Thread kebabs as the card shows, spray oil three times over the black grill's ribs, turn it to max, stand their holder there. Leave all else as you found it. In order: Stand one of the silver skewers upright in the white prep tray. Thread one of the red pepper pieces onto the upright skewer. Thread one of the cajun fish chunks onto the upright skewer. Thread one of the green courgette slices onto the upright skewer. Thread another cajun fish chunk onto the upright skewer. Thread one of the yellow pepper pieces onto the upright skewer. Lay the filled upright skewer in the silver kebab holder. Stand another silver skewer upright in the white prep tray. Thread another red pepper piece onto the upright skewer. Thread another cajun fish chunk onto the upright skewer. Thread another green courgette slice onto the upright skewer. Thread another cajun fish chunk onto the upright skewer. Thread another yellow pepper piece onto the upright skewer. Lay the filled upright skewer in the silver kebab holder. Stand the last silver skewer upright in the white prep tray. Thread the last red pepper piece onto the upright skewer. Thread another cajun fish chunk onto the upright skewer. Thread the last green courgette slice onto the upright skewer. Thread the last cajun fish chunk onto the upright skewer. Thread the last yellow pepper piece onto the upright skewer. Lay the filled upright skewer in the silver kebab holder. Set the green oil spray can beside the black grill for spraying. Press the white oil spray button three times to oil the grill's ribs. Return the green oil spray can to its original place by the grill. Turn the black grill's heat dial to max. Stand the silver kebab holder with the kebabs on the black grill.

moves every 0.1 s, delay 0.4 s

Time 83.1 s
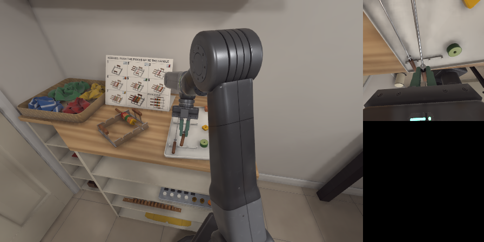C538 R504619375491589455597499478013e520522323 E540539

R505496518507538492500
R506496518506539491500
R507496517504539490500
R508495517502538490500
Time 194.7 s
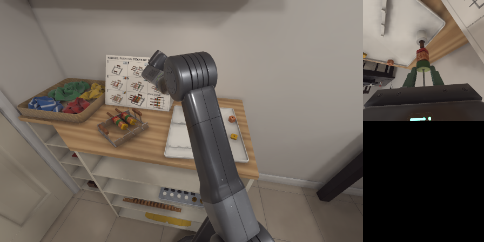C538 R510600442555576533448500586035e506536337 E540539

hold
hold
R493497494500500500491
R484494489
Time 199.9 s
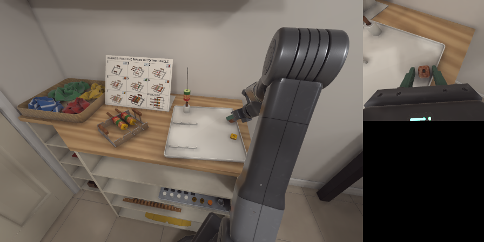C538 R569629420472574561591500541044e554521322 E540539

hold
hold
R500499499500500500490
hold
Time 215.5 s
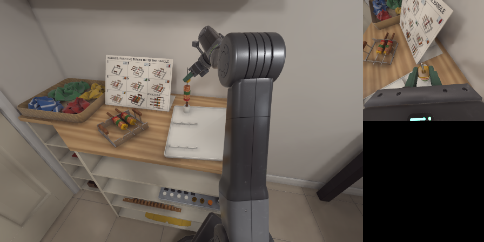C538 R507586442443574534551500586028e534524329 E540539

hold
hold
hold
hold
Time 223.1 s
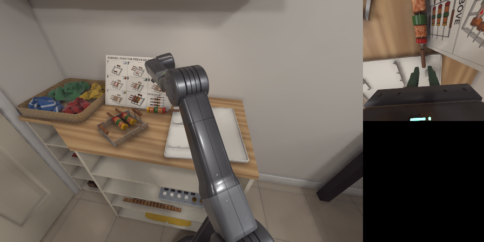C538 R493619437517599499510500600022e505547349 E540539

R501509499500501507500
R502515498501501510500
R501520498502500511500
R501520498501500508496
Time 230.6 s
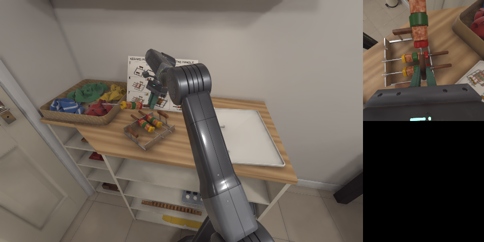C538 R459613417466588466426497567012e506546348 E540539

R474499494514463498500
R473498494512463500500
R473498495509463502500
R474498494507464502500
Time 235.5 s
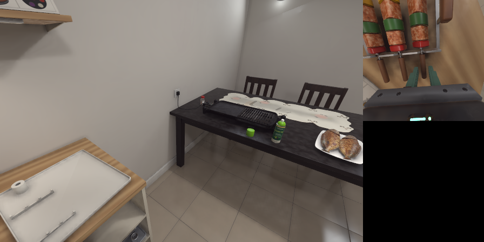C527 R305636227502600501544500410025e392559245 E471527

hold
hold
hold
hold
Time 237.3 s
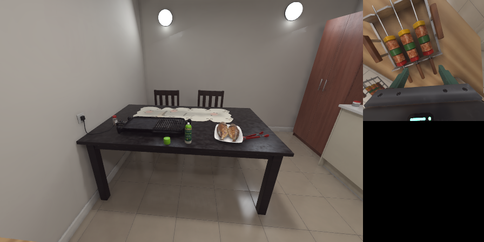C522 R326621153502600501556500417083e400549203 E445523

R503496552501533500500
R503496553501533500500
R503496553500533501500
R503496552500533501500
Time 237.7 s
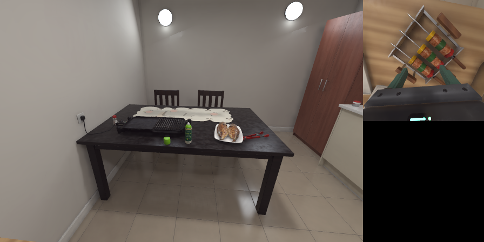C522 R327620176502600501508501400083e404537217 E445523

R503496552501532500500
R503496553501532500500
R503496553501533500500
R503496552501533500500
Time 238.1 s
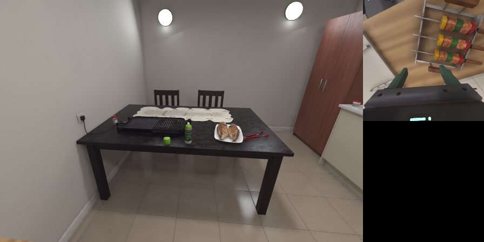C522 R328618199501600500458500409083e408530230 E445523

R503496552501533500500
R503496553500533501500
R503496553500532501500
R503496552501532500500
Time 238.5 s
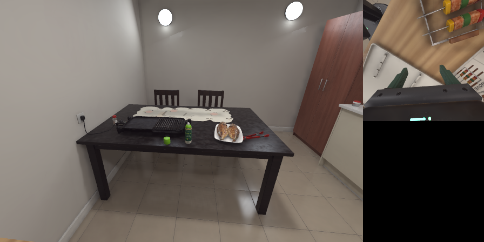C522 R329617222502600500419501442083e412525240 E445523

R503496550501532500500
R503496548501530501500
R503497542501526501500
R503498534501521500500
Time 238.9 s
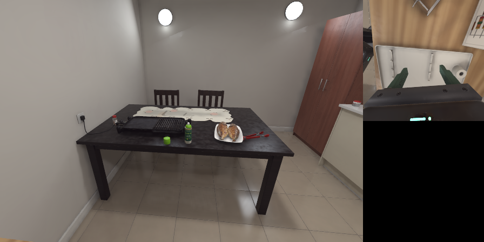C522 R330615246501600499401501489083e415522249 E445523

R502498524500515500500
R501498515500509500500
R501499508501505500500
hold
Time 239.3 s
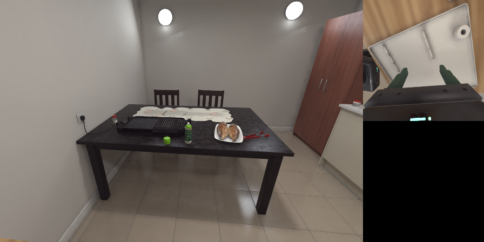C522 R330614265500600500405500532083e416521256 E445523

hold
hold
hold
hold
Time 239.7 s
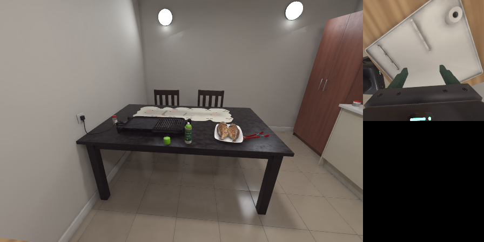C522 R331614271500600500410500544083e416521258 E445523

R501499499
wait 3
E507502
E529509
E561519
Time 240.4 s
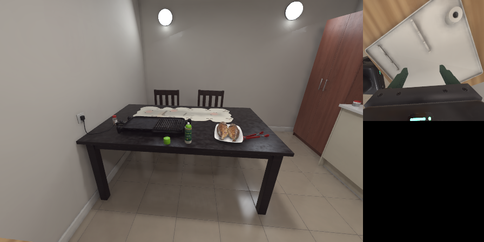C522 R331614271500600500410500544083e416521258 E445523

E594529
E620537
E634541
E634541
E620536
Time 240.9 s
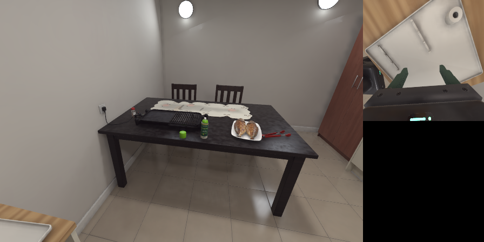C525 R340613298500600500418500557083e422520271 E454526

E593528
R501499499 E557517
hold
hold
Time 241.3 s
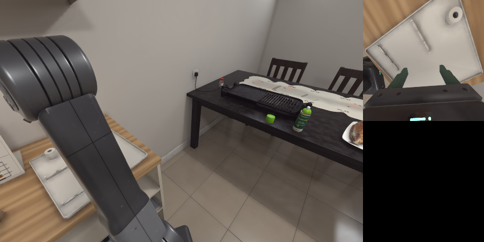C535 R403609375500600500462500593083e459516309 E487536

hold
hold
hold
hold
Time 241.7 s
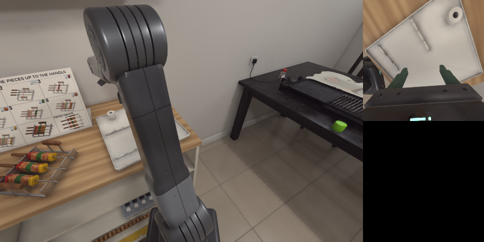C539 R444607396500600500487500599083e480515318 E501540

hold
B501496497
B504488491
B506478483
B508468476
B510460470
B512454465
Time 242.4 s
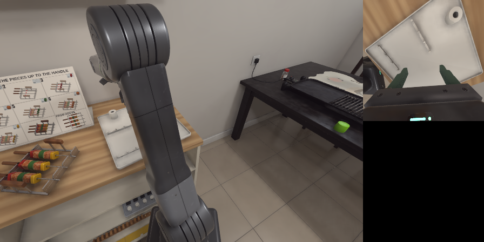C540 R445607396500600500488500599083e482515318 E502540

B513448460
B514442456
B515438453
B515436451
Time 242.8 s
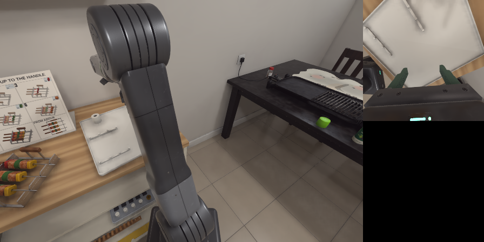C540 R446607396500600500488500599083e482515318 E502540

B515435450
B515435451
B515438453
B515441455
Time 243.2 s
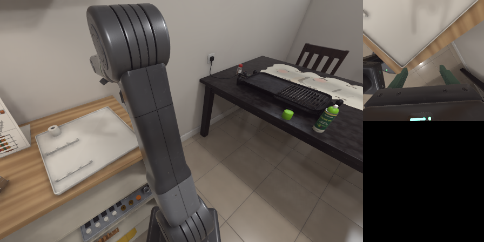C540 R445607396500600500488500599083e481515318 E502540

B514445458
B512451463
B510459468
B508467474
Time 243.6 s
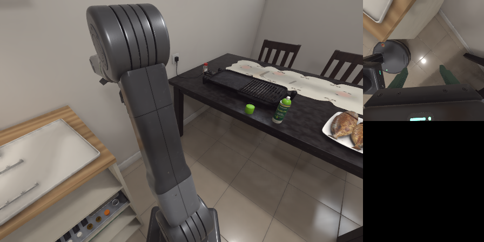C540 R445607396500600500488500599083e481515318 E502540

B507475480
B505484488
B502493495
B503500498
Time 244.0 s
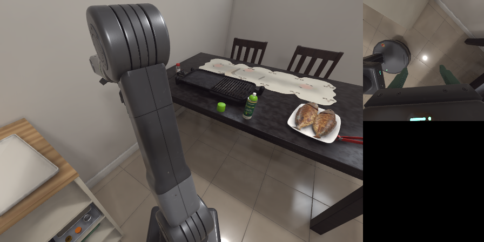C540 R445607396500600500488500599083e480515318 E502540

B508505496
B515508492
B521511488
B527514485
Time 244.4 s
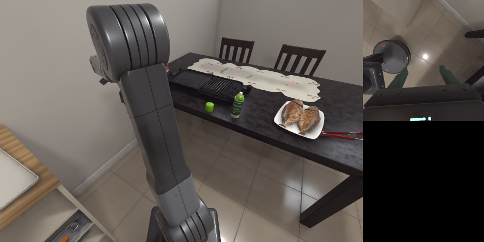C540 R445607396500600500488500599083e480515318 E502540

B533517483
B538520480
B543522477
B547524474
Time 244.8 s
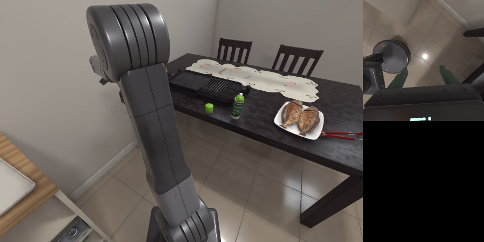C539 R445607396500600500488500599083e481515318 E502540

B552526472
B555527470
B558529469
B560530467
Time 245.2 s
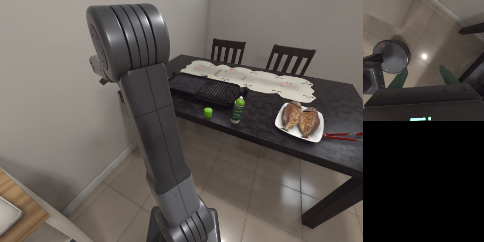C539 R445607396500600500488500599083e481515318 E502540

B562531466
B563531466
B564531466
B563531466
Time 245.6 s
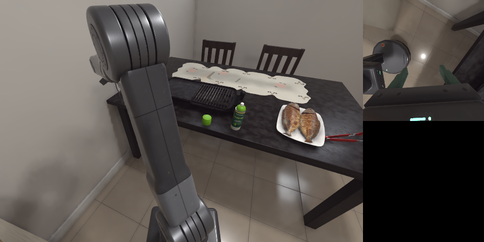C540 R445607396500600500488500599083e481515318 E502540

B562531467
B560530468
B558529469
B555528470
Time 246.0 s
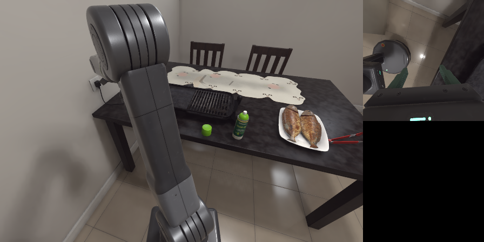C540 R445607396500600500488500599083e481515318 E502540

B552526472
B548524474
B543522476
B538519479
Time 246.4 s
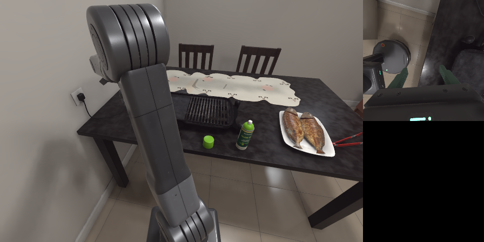C540 R445607396500600500488500599083e481515318 E502540

B533516482
B527514485
B521511489
B515508492
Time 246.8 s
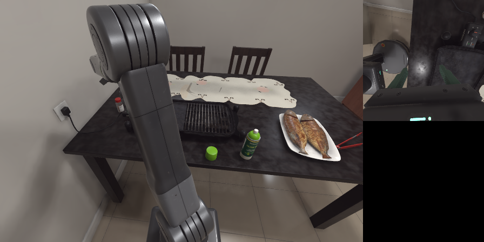C540 R445607396500600500488500599083e481515317 E502540

B509505495
hold
hold
hold
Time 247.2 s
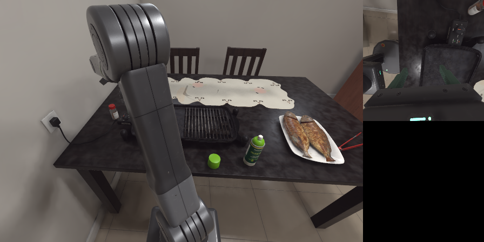C540 R445607396500600500488500599083e481515317 E502540

hold
R510500498
R522499495
R535498492500501500500
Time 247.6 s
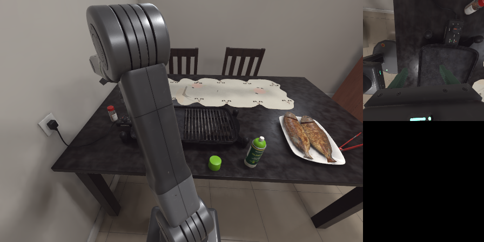C540 R445607396500600500488500599083e481515318 E502540

R544499490500501500500
R549499490500501500500
R551499491500501500500
R552500492500501500500
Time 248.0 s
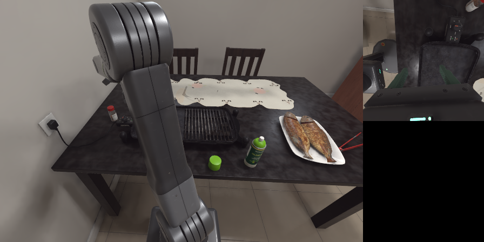C540 R450607396500600500488500599083e483514316 E502540

R552500493500501500500
R552499494500502499500
R551499495
R551499495
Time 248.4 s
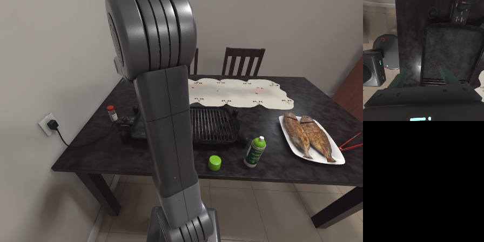C540 R470607392500600500489500599083e492511310 E502540

R552500494500501500500
R552500494
R551500493500501499500
R551500492
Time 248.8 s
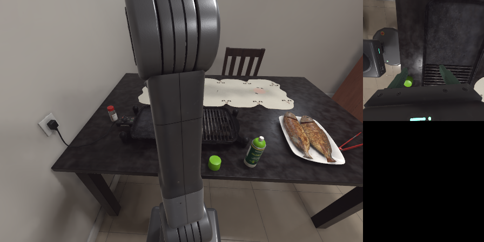C540 R493607389500600500491500600083e498509305 E502540

R551499491500501499500
R550499489500502499500
R550500487
R550500485500501499500
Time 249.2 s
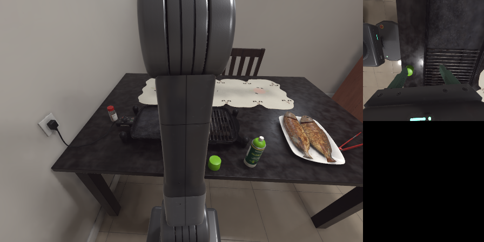C540 R515607387499600500493500600083e502509304 E502540

R549499484
R549499484499501499500
R550500485
R550500487500501499500
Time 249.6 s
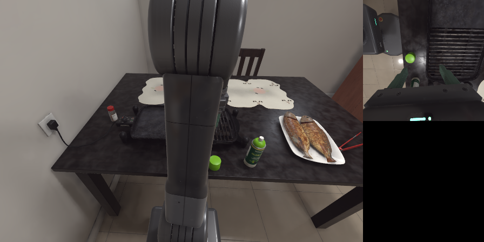C540 R538607382499600500495500600083e506509304 E502540

R550499488500502499500
R549500489
R546501491
R535507494
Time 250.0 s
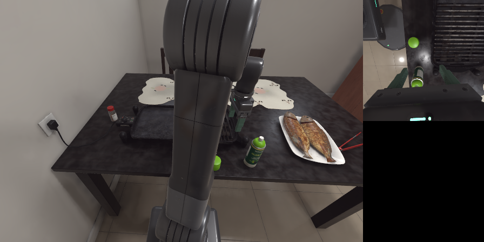C540 R560607375499600500496500600083e512510306 E502540

R523512496500501500500
R511513498
R502511499
R499506500
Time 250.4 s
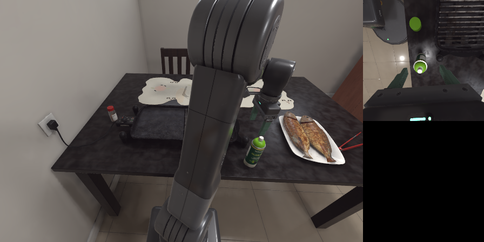C540 R581607370499600500498500600083e520512311 E502540

R499502500500500499500
hold
hold
hold
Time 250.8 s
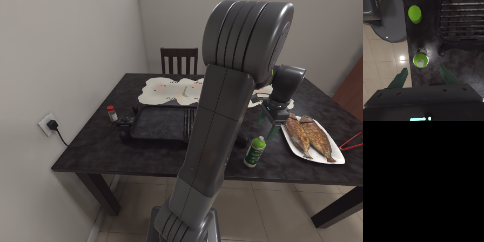C540 R587613369499600500499500600083e525514315 E502540

hold
hold
R497499499
hold
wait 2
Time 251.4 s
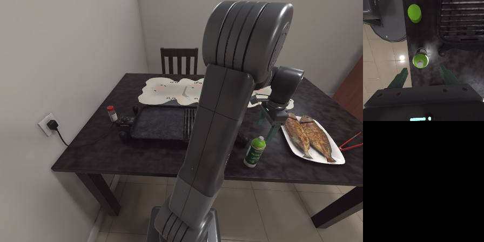C540 R587614369500600500499500600083e525514315 E502540

R499508496
R498519493
R498530493
R498537495
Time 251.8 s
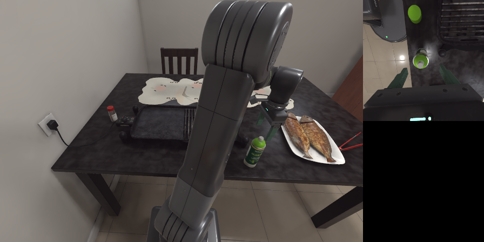C540 R587614369500600500499500600083e524514315 E502540

R498535497
R499530499
R499521500
R499513499
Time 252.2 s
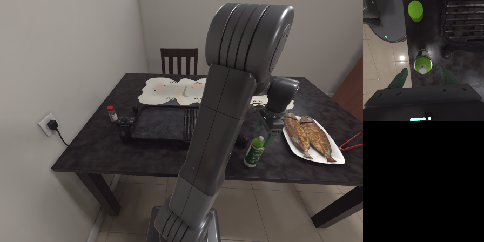C540 R587624367500600500499500600083e526514316 E502540

R499505499
R499501499
hold
R499499500500500500460
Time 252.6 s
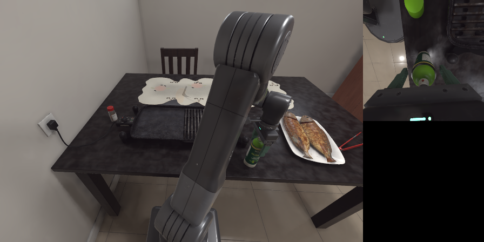C540 R586636366500600500499500600083e531517322 E502540

R499499500500500500460
R499500499500500500460
hold
R499499499500500500460
R499499500500500500460
R499499500500500500490
R499499500500500500490
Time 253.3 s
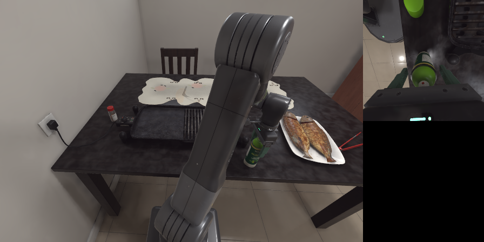C540 R586637366500600500499500600082e531518323 E502540

R499499499500500500490
hold
hold
hold
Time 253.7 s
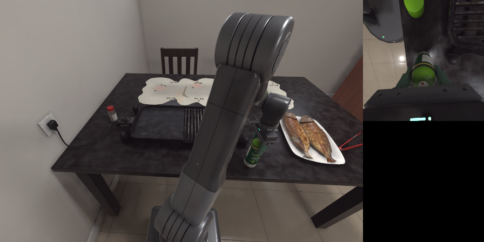C540 R586637366499600500499500600058e531518323 E502540

hold
R499488500
R500476500
R500463499501500499500
R500454500
R502450507
R506455517500501500500
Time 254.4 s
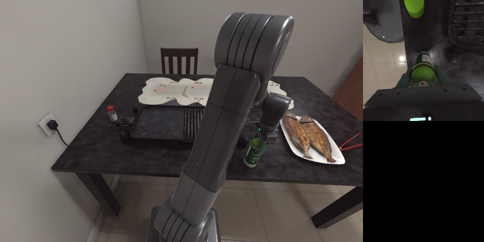C540 R586635366499600499499501600058e531517322 E502540

R512469531500503500500
R517484542500504500500
R519494547500504500500
R519498548500504500500
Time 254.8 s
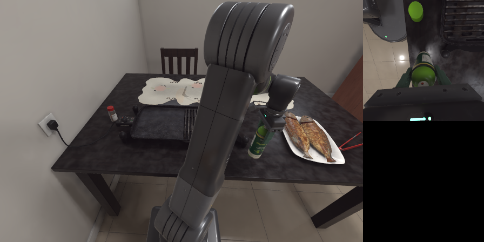C540 R587617368500600500499500600058e525514315 E502540

R519499548501504500500
R519499548501505499500
R519500547501505499500
R518503546501504500500
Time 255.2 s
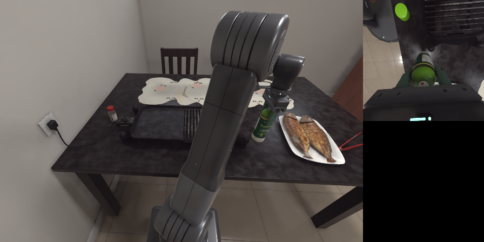C540 R594608385500600500504500600058e530518325 E502540

R516516539500503500500
R512531529500502499500
R506540515501502499500
R501541504
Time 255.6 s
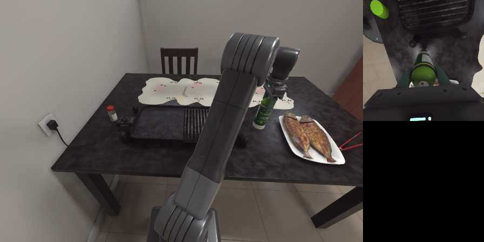C540 R603608406500600500511500599058e540530341 E502540

R499534499
R499527499
R499517499
R499510498
